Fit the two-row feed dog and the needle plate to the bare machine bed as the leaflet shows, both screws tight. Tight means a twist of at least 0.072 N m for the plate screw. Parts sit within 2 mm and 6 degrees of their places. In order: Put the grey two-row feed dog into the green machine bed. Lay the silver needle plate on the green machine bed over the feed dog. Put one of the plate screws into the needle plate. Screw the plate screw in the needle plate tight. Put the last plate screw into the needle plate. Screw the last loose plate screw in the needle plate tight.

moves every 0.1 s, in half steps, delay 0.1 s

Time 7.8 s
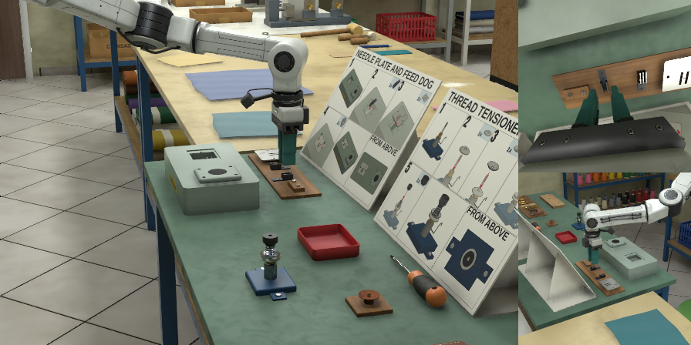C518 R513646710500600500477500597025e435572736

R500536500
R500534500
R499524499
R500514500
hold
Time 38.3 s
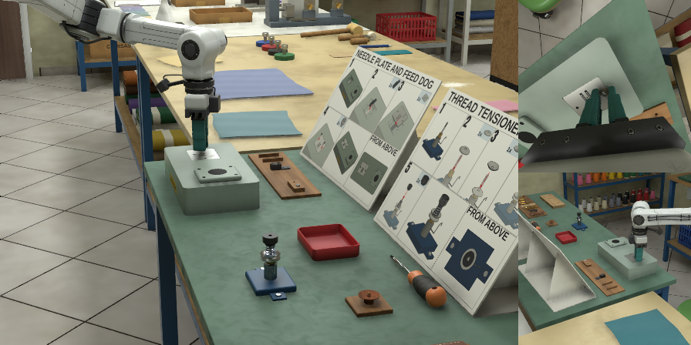C518 R463641725500600499501501600017e392571766

R500500500503380500500
R500498500501380499500e485542478
R500498500501380499500
R500500500500382500500
R500500497500382500500e488550469
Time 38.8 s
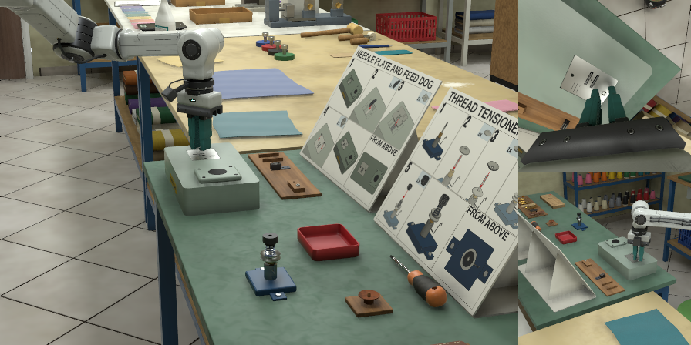C518 R463641725500600500411500545017e388583760

R499500499500380500500
R500500500501380499500e489548462
R500500500501384499500
R500498500501394501500
R500500500501410501483e498532465
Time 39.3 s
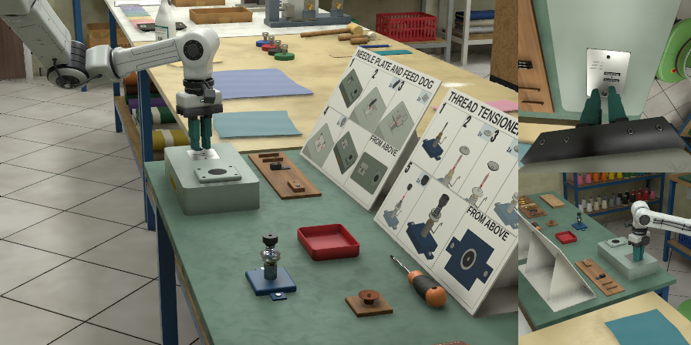C518 R463641725500600500419500442017e385597750

R501500499500446500500
hold
hold
hold
hold
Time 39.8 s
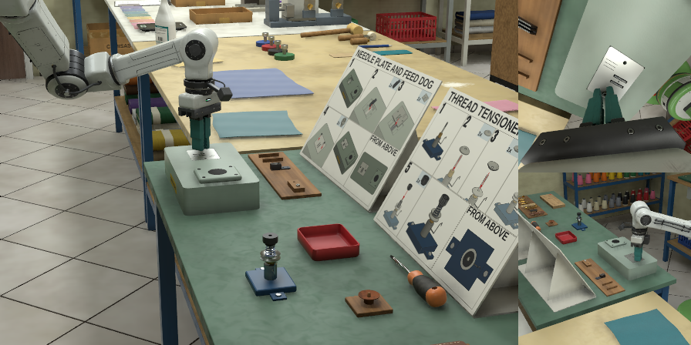C518 R463641725500600500442499418008e385602745

hold
hold
R500500500501506499500
R500500500501536499500
R500500500500572500500e507458545
R500500500500594500500e512436563
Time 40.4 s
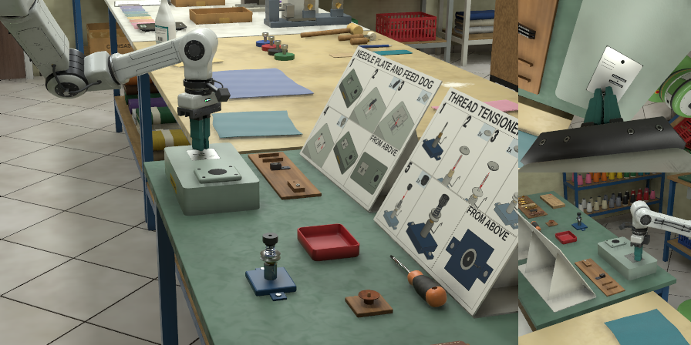C518 R463641725500600500433500425007e385601746

R500500500500604500500
R500500500500612500500e512446539
R500500500500616500500
R500500500501618501500
R499500501501618501500e518448531
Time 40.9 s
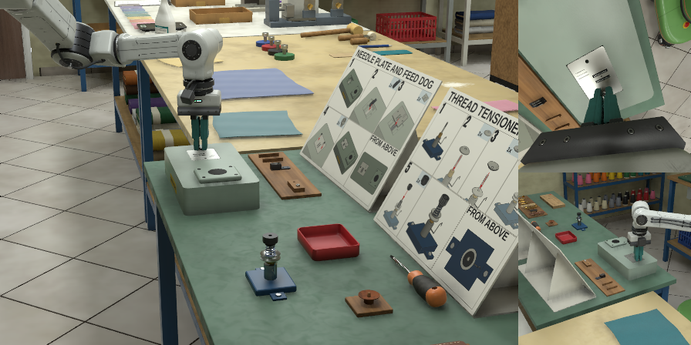C518 R463641725501600500401501513007e388586759

R499500501500616500500
R499500501499612501500e512466517
R499500501501612501500
R499500501501616501500
R499500501501618501500
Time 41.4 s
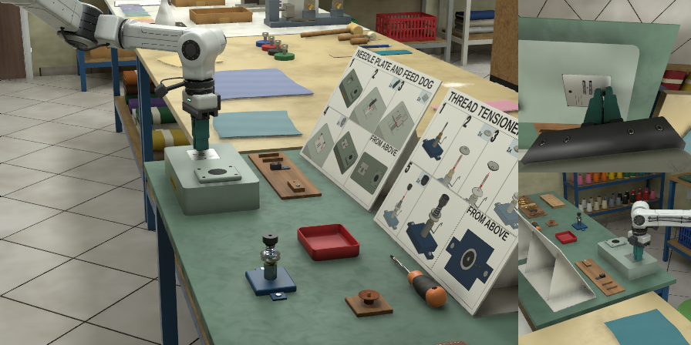C518 R463642725500600500464501593007e391575765

R499500501500618500500e519454515
R499500501500620500500
R499500501501620501500
R499500501501618501500
R499500501500618500500e517460508
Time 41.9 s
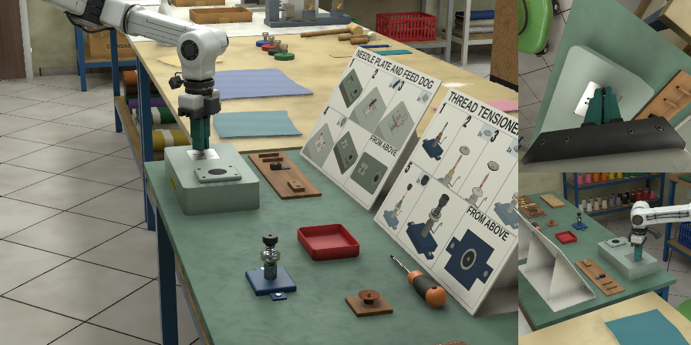C518 R463642724500600500567500574007e396564768

R500498503500620500500
R500498503501620501500
R500498503501620501500
R500498503500618500500e518468501
R500498503500618500500
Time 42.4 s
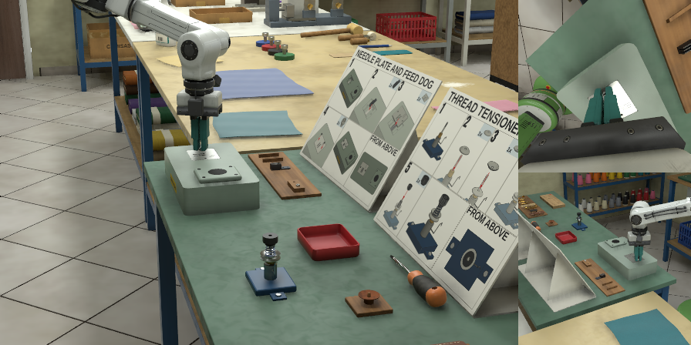C518 R463642724500600500596500472007e400555770

R500498503501620499500
R500498503501612499500e516474498
R500498503500600500514
R500498503501568501510
R500498503503530500500
